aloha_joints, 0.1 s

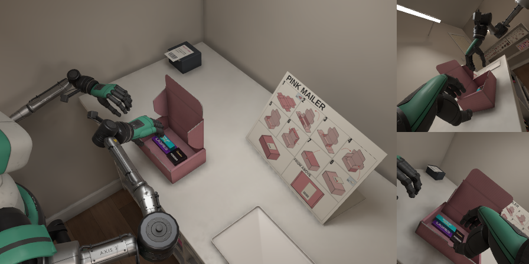R joints 91 20 -80 110 34 -85 78, 524 80 942, 23 10 -97, 96 16 24, 43, tips 15 18 125, 21 76 126, 4 76 126, -12 77 122, -27 78 109. L joints 20 51 2 92 126 -68 -73, 523 276 907, 29 -63 -72, -31 65 -69, 41, tips 15 -19 125, 21 -75 126, 4 -75 125, -12 -76 122, -28 -78 109. Torso joints 190. Base. Camera 227 -647 1820, 38 55 -75, 81 -59 -2
[0.347, 0.889, 0.043, 1.602, 2.199, -1.184, -1.273, 0.43, 0.015, -0.019, 0.125, 0.021, -0.075, 0.126, 0.004, -0.075, 0.125, -0.012, -0.076, 0.122, -0.028, -0.078, 0.109, 1.585, 0.355, -1.401, 1.926, 0.589, -1.475, 1.364, 0.45, 0.015, 0.018, 0.125, 0.021, 0.076, 0.126, 0.004, 0.076, 0.126, -0.012, 0.077, 0.122, -0.027, 0.078, 0.109, 0.190, 0.000, 0.000, 0.000]

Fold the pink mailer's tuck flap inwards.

[0.347, 0.890, 0.043, 1.603, 2.198, -1.184, -1.273, 0.43, 0.015, -0.019, 0.125, 0.021, -0.075, 0.125, 0.004, -0.075, 0.125, -0.012, -0.075, 0.122, -0.028, -0.078, 0.109, 1.575, 0.442, -1.409, 2.067, 0.436, -1.458, 1.441, 0.51, 0.015, 0.017, 0.125, 0.021, 0.077, 0.126, 0.004, 0.077, 0.126, -0.012, 0.078, 0.122, -0.027, 0.079, 0.109, 0.190, 0.000, 0.000, 0.000]
